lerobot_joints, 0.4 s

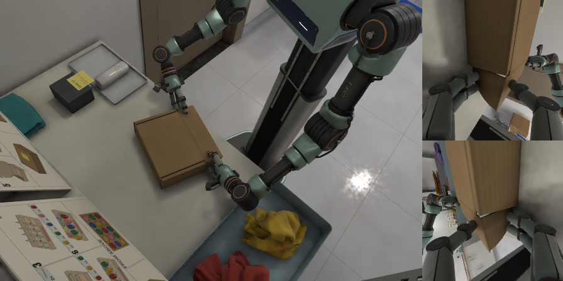R joints 0 10 62 71 -79 64, 370 -126 52, 2 85 -52, -1 -52 -85, 51, tips 0 -35 146, 12 32 147, -12 33 146. L joints 3 10 58 70 -81 63, 376 124 51, -2 -85 -52, -1 -52 85, 51, tips 0 36 145, 12 -32 147, -12 -32 146. Torso joints 912. Base. Camera 738 513 1080, -34 -39 -86, -87 48 12
{"right_j1.pos": 0.1, "right_j2.pos": 10.2, "right_j3.pos": 62.0, "right_j4.pos": 71.3, "right_j5.pos": -79.3, "right_j6.pos": 64.4, "right_grip.pos": 40, "right_thumb_x.pos": 0.0, "right_thumb_y.pos": -35.4, "right_thumb_z.pos": 145.7, "right_index_x.pos": 11.5, "right_index_y.pos": 32.2, "right_index_z.pos": 147.0, "right_middle_x.pos": -11.5, "right_middle_y.pos": 32.5, "right_middle_z.pos": 146.5, "left_j1.pos": 3.2, "left_j2.pos": 9.7, "left_j3.pos": 58.4, "left_j4.pos": 69.8, "left_j5.pos": -81.3, "left_j6.pos": 62.6, "left_grip.pos": 40, "left_thumb_x.pos": 0.0, "left_thumb_y.pos": 35.6, "left_thumb_z.pos": 145.2, "left_index_x.pos": 11.5, "left_index_y.pos": -31.6, "left_index_z.pos": 146.5, "left_middle_x.pos": -11.5, "left_middle_y.pos": -32.5, "left_middle_z.pos": 146.5, "t1.pos": 912.1, "forward.pos": 0.0, "left.pos": 0.0, "turn_left.pos": 0.0}

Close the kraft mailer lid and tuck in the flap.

{"right_j1.pos": 0.2, "right_j2.pos": 9.8, "right_j3.pos": 62.0, "right_j4.pos": 70.6, "right_j5.pos": -79.1, "right_j6.pos": 64.8, "right_grip.pos": 37, "right_thumb_x.pos": 0.0, "right_thumb_y.pos": -31.4, "right_thumb_z.pos": 144.7, "right_index_x.pos": 11.5, "right_index_y.pos": 31.4, "right_index_z.pos": 147.0, "right_middle_x.pos": -11.5, "right_middle_y.pos": 32.4, "right_middle_z.pos": 147.0, "left_j1.pos": 3.1, "left_j2.pos": 9.4, "left_j3.pos": 58.7, "left_j4.pos": 69.2, "left_j5.pos": -81.1, "left_j6.pos": 63.0, "left_grip.pos": 26, "left_thumb_x.pos": 0.0, "left_thumb_y.pos": 29.4, "left_thumb_z.pos": 144.0, "left_index_x.pos": 11.5, "left_index_y.pos": -27.1, "left_index_z.pos": 145.4, "left_middle_x.pos": -11.5, "left_middle_y.pos": -28.5, "left_middle_z.pos": 145.4, "t1.pos": 911.7, "forward.pos": 0.0, "left.pos": -0.1, "turn_left.pos": 0.0}
